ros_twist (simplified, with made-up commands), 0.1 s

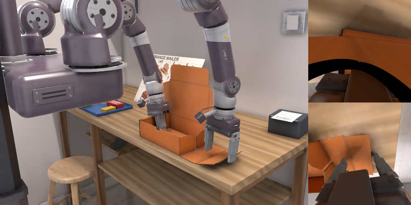R 456 -215 32, -1 6 -100, -2 -100 -6, 84. L 464 77 15, -1 -25 -97, -3 -97 25, 0. Base. Camera -215 -734 428, 60 76 -26, 78 -63 -3

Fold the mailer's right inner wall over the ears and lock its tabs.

right_twist: {linear: {x: -0.002, y: 0.031, z: -0.006}, angular: {x: 0.00, y: 0.00, z: 0.00}}
right_gripper: {position: 0.084}
left_twist: {linear: {x: 0.000, y: 0.000, z: 0.000}, angular: {x: 0.00, y: 0.00, z: 0.00}}
left_gripper: {position: 0.000}
cmd_vel: {linear: {x: 0.000, y: 0.000}, angular: {z: 0.00}}
